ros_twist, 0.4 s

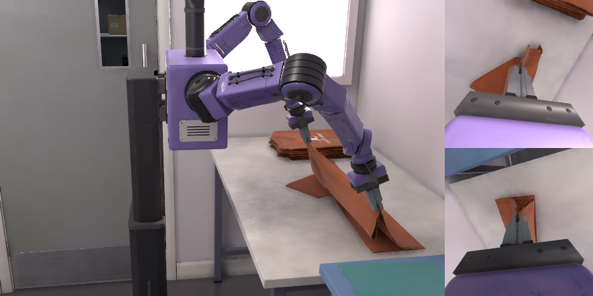R 540 -278 144, 37 2 -93, -93 -3 -37, 5. L 515 352 143, 36 3 -93, 93 2 36, 4. Base. Camera -44 -1521 744, 11 94 -31, 99 -11 1

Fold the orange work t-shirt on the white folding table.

right_twist: {linear: {x: -0.070, y: -0.004, z: -0.055}, angular: {x: 0.00, y: -0.12, z: 0.00}}
right_gripper: {position: 0.007}
left_twist: {linear: {x: -0.071, y: -0.006, z: -0.056}, angular: {x: 0.01, y: -0.11, z: 0.00}}
left_gripper: {position: 0.001}
cmd_vel: {linear: {x: 0.000, y: 0.000}, angular: {z: 0.000}}
